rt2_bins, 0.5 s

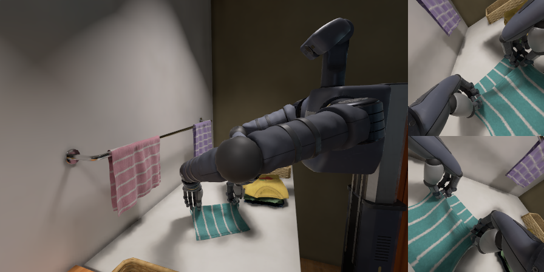R 385 -5 61, 5 2 -100, 69 -72 2, 0, tips 17 46 122, 22 58 126, 4 54 124, -12 51 122, -27 53 109. L 523 56 60, -5 -2 -100, -28 96 -1, 0, tips 18 -43 123, 22 -58 126, 4 -57 125, -12 -51 122, -28 -53 109. Base. Camera 327 802 492, 21 -96 -18, -98 -21 -3

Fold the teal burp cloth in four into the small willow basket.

0 130 125 167 128 128 133 255 128 128 128 128 128 128 128 128 128 128 128 128 128 128 128 130 128 168 128 128 135 255 128 128 128 128 128 128 128 128 128 128 128 128 128 128 128 128 128 128
